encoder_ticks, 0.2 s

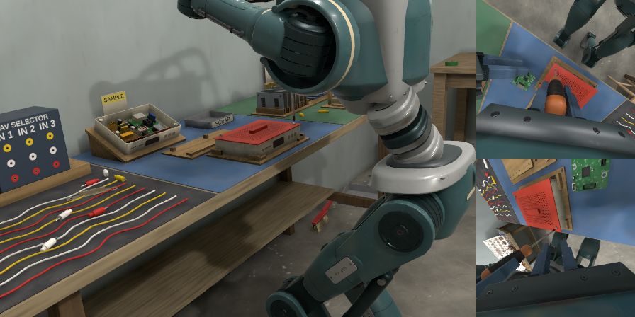R joints 89 80 -88 124 -51 71 -147, 318 -201 147, -17 66 -73, 0 -74 -67, 21. L joints 111 -4 -85 96 -68 90 -59, 295 -114 210, -2 -1 -100, -34 94 0, 29. Torso joints 290. Base. Camera -394 969 376, 61 -73 -31, -78 -62 -8
3060,2961,1042,3458,1469,2854,380,21,3306,1998,1077,3135,1271,3073,1376,29,290,0,0,2048

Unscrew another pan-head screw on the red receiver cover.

3060,2961,1042,3458,1470,2854,380,21,3268,1993,1108,3134,1240,3112,1062,0,290,0,0,2048
